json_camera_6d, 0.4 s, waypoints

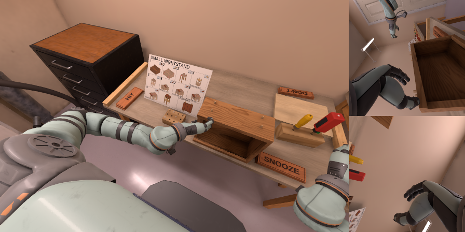R 506 117 370, 99 -7 13, -7 -100 5, 42, tips 13 12 105, 17 67 106, 3 67 106. L 111 22 552, 40 -35 85, -89 7 45, 42, tips 13 -13 104, 18 -67 105, 4 -67 105. Base. Head 27 50. Camera 1439, -3 -60 -80
{"right": {"position": [0.506, 0.117, 0.370], "rotation": [-0.130, 0.063, 0.989, -0.074, -0.996, 0.054], "gripper": 0.042, "thumb": [0.013, 0.012, 0.105], "index": [0.017, 0.067, 0.106], "middle": [0.003, 0.067, 0.106]}, "left": {"position": [0.111, 0.022, 0.552], "rotation": [0.220, 0.934, 0.283, -0.890, 0.073, 0.449], "gripper": 0.042, "thumb": [0.013, -0.013, 0.104], "index": [0.018, -0.067, 0.105], "middle": [0.004, -0.067, 0.105]}, "base": [0.000, 0.000, 0.000], "head": [0.471, 0.872]}

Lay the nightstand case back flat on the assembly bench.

{"right": {"position": [0.426, 0.173, 0.469], "rotation": [0.004, 0.314, 0.949, -0.476, -0.834, 0.278], "gripper": 0.042, "thumb": [0.013, 0.011, 0.105], "index": [0.017, 0.067, 0.106], "middle": [0.003, 0.068, 0.105]}, "left": {"position": [0.100, 0.050, 0.592], "rotation": [0.182, 0.774, 0.606, -0.885, -0.140, 0.444], "gripper": 0.041, "thumb": [0.013, -0.012, 0.104], "index": [0.018, -0.067, 0.105], "middle": [0.004, -0.067, 0.105]}, "base": [0.000, 0.000, 0.000], "head": [0.470, 0.871]}
